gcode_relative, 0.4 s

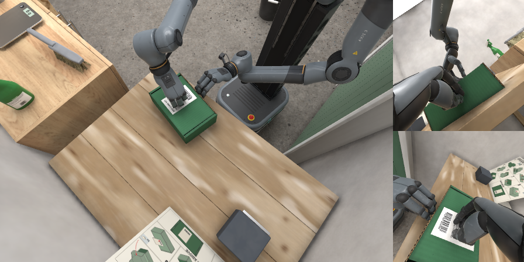R 599 -23 95, -11 -14 -98, 17 97 -16, 11, tips 16 33 123, 25 60 125, 6 61 125, -14 60 121. L 512 -8 46, 82 -2 -57, -57 1 -82, 0, tips 16 -42 123, 24 -53 125, 6 -53 124, -13 -52 121. Base. Camera 783 318 754, -20 -27 -94, -76 65 -2

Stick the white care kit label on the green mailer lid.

T1 G91 G1 X-30.7 Y-8.6 Z1.3 A0.0 B-1.5 C0.0 S17.7
T2 G91 G1 X0.3 Y-0.2 Z-0.2 A0.0 B0.0 C0.0 S0.6
T2 M100 (thumb) 0.6 -1.1 -0.1
T2 M100 (index) 0.2 1.0 -0.7
